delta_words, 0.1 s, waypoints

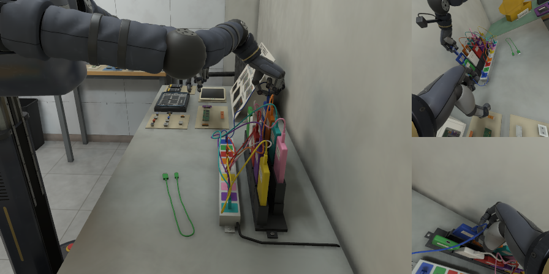R 196 308 916, 5 100 3, 100 -5 -9, 0, tips 17 37 107, 19 52 109, 6 45 63, -10 42 56, -22 42 51. L -42 352 1137, 2 97 -25, -50 22 84, 45, tips 15 -6 120, 15 -88 121, 6 -44 74, -10 -40 66, -22 -39 60. Base. Camera 1265, 0 44 90, 100 -1 0

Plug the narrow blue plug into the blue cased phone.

R left 1 down 10 tipnear 1 tipleft 1t505525482i506477481m500500500r500500500l501499500 L right 1 tipnear 1 close 1t500500500i499501500m500500499r500500500l501499499 B500500501
